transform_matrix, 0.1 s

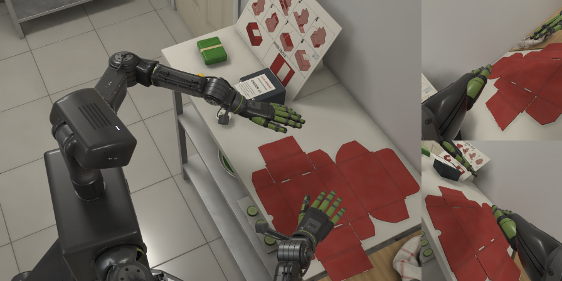R 544 -110 925, 25 24 -94, 75 56 35, 28, tips 55 104 74, 26 141 101, 5 153 102, -18 145 98, -40 123 85. L 553 203 938, 24 -28 -93, -90 30 -32, 30, tips 55 -104 74, 27 -144 96, 5 -154 101, -18 -145 97, -40 -123 85. Base. Camera 89 -696 2244, 18 58 -80, 95 -32 -2
right matrix: -0.611 0.750 0.253 0.544 0.790 0.562 0.244 -0.110 0.041 0.349 -0.936 0.925; gripper: 0.028; thumb: 0.055 0.104 0.074; index: 0.026 0.141 0.101; middle: 0.005 0.153 0.102; ring: -0.018 0.145 0.098; little: -0.040 0.123 0.085
left matrix: -0.369 -0.898 0.238 0.553 -0.912 0.301 -0.279 0.203 0.179 -0.320 -0.930 0.938; gripper: 0.030; thumb: 0.055 -0.104 0.074; index: 0.027 -0.144 0.096; middle: 0.005 -0.154 0.101; ring: -0.018 -0.145 0.097; little: -0.040 -0.123 0.085
base: 0.000 0.000 0.000

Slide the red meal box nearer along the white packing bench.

right matrix: -0.611 0.750 0.252 0.544 0.790 0.562 0.244 -0.110 0.041 0.349 -0.936 0.925; index: 0.026 0.143 0.097; middle: 0.005 0.154 0.102; ring: -0.018 0.144 0.098
left matrix: -0.449 -0.854 0.262 0.564 -0.888 0.393 -0.240 0.177 0.102 -0.340 -0.935 0.932; index: 0.027 -0.145 0.096; ring: -0.018 -0.144 0.097
